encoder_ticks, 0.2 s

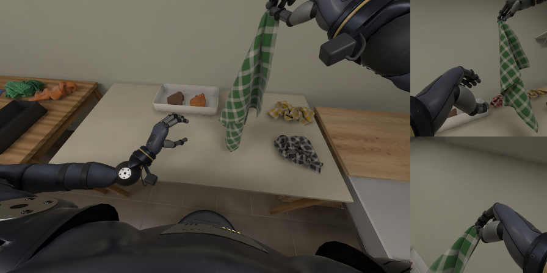R joints 95 59 -70 128 30 -36 70, 531 -81 1378, 69 52 -50, 40 30 87, 0, tips 12 48 120, 17 61 125, 4 59 125, -13 53 121, -27 55 109. L joints 29 73 -78 141 -70 -48 140, 412 127 1069, 63 -62 -47, -62 -3 -79, 54, tips 15 -12 124, 21 -81 125, 4 -82 125, -12 -82 122, -28 -84 109. Torso joints 765. Base. Head 8 55. Camera 122 10 1466, 57 8 -82, 14 -99 0
3130,2723,1249,3506,2385,1642,2844,0,12,48,120,17,61,125,4,59,125,-13,53,121,-27,55,109,2380,2877,1157,3647,1248,1500,3638,54,15,-12,124,21,-81,125,4,-82,125,-12,-82,122,-28,-84,109,765,0,0,2048,2138,2673

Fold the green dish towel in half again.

3125,2699,1254,3506,2358,1593,2859,0,20,73,105,20,38,116,5,48,120,-13,54,121,-27,56,109,2375,2826,1165,3659,1312,1450,3606,50,15,-17,124,21,-78,126,4,-81,125,-12,-82,122,-28,-84,109,765,0,0,2048,2139,2674
